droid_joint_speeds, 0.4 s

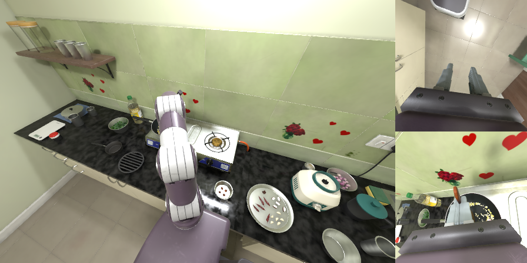R joints 57 17 41 69 -47 1 -105, 393 -704 342, 42 -67 -61, -90 -24 -37, 4. L joints 6 12 31 112 0 21 0, 389 221 205, 7 1 -100, -11 99 0, 39. Torso joints 806. Base. Head -69 46. Camera -30 -76 864, 25 -65 -72, -93 -36 0

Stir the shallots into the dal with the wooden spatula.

[0.39, -0.05, 0.13, 0.34, 0.11, -0.90, 0.17, 1.00, 0.00, 0.00, 0.00, 0.00, 0.00, 0.00, 0.00, 0.58, 0.000, 0.000, 0.000, 0.000, 0.00, 0.00]
